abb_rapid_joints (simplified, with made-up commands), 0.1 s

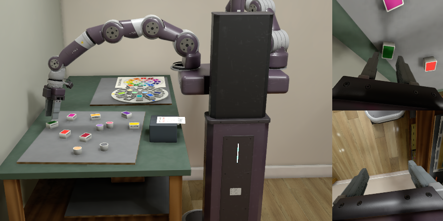R joints -23 36 24 97 0 22 23, 411 -35 77, 0 0 -100, 0 100 0, 94. L joints 92 64 20 43 -13 45 51, 7 771 65, -16 16 -97, -71 -71 0, 42. Torso joints 738. Base. Camera -1643 347 637, 95 -4 -32, -4 -100 0
T_ROB_R: MoveAbsJ [-23.3,35.9,24.4,97.5,0.2,22.2,23.1], v10, fine, tool0;
T_ROB_R: g_MoveTo 94.0;
T_ROB_L: MoveAbsJ [91.8,63.8,19.6,42.5,-12.8,45.0,51.5], v10, fine, tool0;
T_ROB_L: g_MoveTo 42.4;
Set_torso [738.2];
Set_base [0.0,0.0,0.0];

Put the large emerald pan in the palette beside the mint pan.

T_ROB_R: MoveAbsJ [-23.3,35.9,24.4,97.5,0.1,22.2,23.2], v10, fine, tool0;
T_ROB_L: MoveAbsJ [92.0,64.4,19.6,42.1,-12.8,44.3,51.4], v40, fine, tool0;
Set_base [-0.1,-0.1,0.0];
